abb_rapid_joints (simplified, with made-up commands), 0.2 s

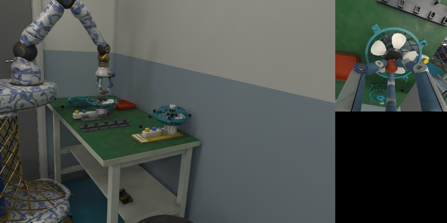R joints 55 31 31 118 -26 37 -153, 413 -194 164, 1 0 -100, -83 55 -1, 23, tips 0 -19 146, 17 10 146, -17 10 147. Torso joints 570. Base. Camera -667 -1376 509, 81 53 -27, 57 -82 9
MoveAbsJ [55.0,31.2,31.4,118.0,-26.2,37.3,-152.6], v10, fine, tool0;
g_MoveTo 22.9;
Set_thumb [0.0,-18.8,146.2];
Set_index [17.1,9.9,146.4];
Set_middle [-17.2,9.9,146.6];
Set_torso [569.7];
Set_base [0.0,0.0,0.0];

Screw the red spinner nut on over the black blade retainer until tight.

MoveAbsJ [55.6,31.1,31.7,119.0,-26.4,36.8,-153.8], v40, fine, tool0;
g_MoveTo 8.1;
Set_thumb [0.0,-3.2,138.3];
Set_index [-3.7,-2.4,133.7];
Set_middle [3.8,-2.3,133.8];
Set_base [0.1,0.0,0.0];
